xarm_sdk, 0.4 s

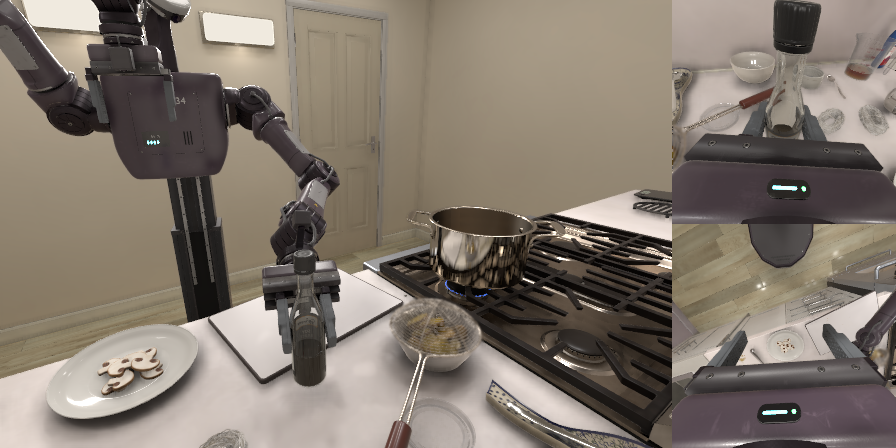R 375 -8 382, 0 0 -100, 0 100 0, 110. L 784 235 109, 95 -8 -29, -9 -100 0, 45. Camera 1143 174 384, -91 25 -32, 27 96 -2
right.set_servo_cartesian([375.4, -7.6, 381.5, -179.9, -0.1, -179.9])
right.set_gripper_position(850)
left.set_servo_cartesian([784.2, 235.4, 109.4, -179.0, -73.3, -5.9])
left.set_gripper_position(350)

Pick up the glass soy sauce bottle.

right.set_servo_cartesian([375.6, -7.7, 381.2, -180.0, 0.0, -179.9])
left.set_servo_cartesian([784.9, 235.0, 116.1, -178.9, -73.3, -6.0])
left.set_gripper_position(275)
